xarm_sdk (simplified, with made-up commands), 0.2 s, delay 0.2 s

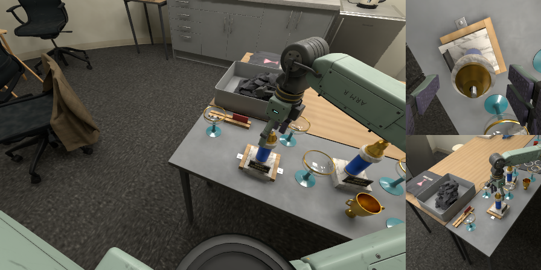R 661 2 923, 0 0 -100, 93 -37 0, 83. Base. Camera 228 34 1338, 61 29 -74, 43 -90 0
arm.set_servo_cartesian([661.5, 1.8, 923.0, 179.8, -0.2, 68.3])
arm.set_gripper_position(590)
base.move(0.0, 0.0, 0.0)

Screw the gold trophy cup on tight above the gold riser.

arm.set_servo_cartesian([658.4, -15.6, 977.5, 179.8, -0.2, 71.8])
base.move(0.0, -0.2, 0.0)
